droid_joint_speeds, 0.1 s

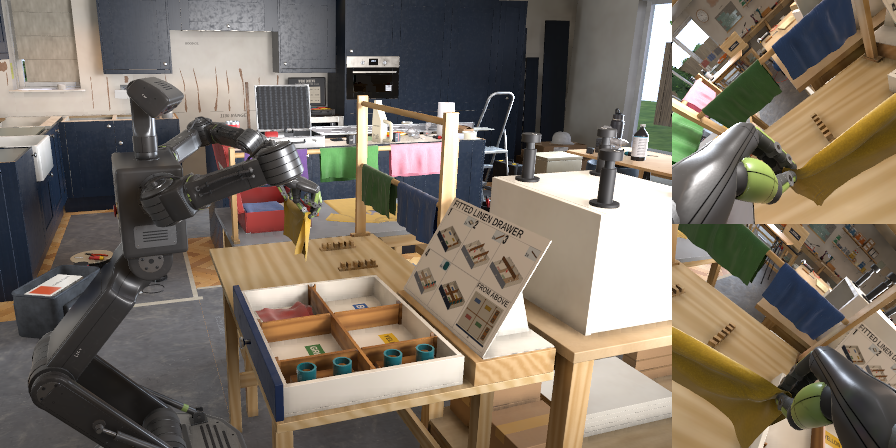R joints 115 36 -100 123 68 -84 93, 454 -93 257, 8 0 -100, 99 -7 8, 0, tips 14 47 121, 18 57 126, 2 51 123, -10 43 56, -22 42 50. L joints 113 49 -99 123 68 -76 75, 469 146 256, 7 -1 -100, -100 7 -7, 0, tips 18 -43 123, 23 -54 127, 5 -45 122, -10 -43 56, -22 -42 51. Torso joints 379. Base. Camera -101 -1676 717, 36 89 -28, 93 -38 0

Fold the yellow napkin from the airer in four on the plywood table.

[-0.27, 0.01, -0.20, 0.13, -0.30, 0.12, 0.24, 1.00, 0.000, 0.000, 0.000, 0.000, 0.000, 0.000, 0.000, 0.000, 0.000, 0.000, 0.000, 0.000, 0.000, 0.000, 0.000, -0.27, -0.02, -0.18, 0.11, -0.31, 0.09, 0.22, 1.00, 0.000, 0.000, 0.000, 0.000, 0.000, 0.000, 0.000, 0.000, 0.000, 0.000, 0.000, 0.000, 0.000, 0.000, 0.000, 0.008, 0.000, 0.000, 0.00]
